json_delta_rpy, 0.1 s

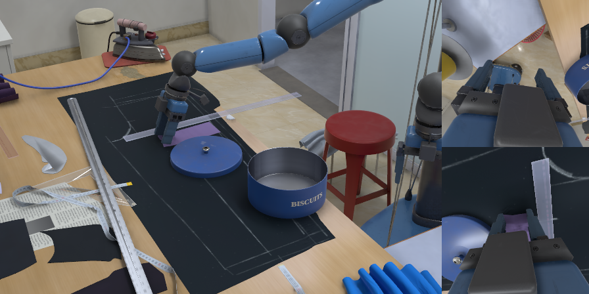R 445 -823 21, 24 -27 -93, -72 -69 2, 47. L 648 -103 127, 0 0 -100, 0 -100 0, 94. Camera 1902 -152 934, -81 -28 -52, -31 95 -3

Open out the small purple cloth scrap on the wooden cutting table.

{"right": {"position": {"x": -4.0, "y": 4.9, "z": 13.2}, "rotation": {"roll": 0.6, "pitch": 1.3, "yaw": 3.3}, "grip": 0.47}, "left": {"position": {"x": 0.0, "y": -0.1, "z": 0.0}}}
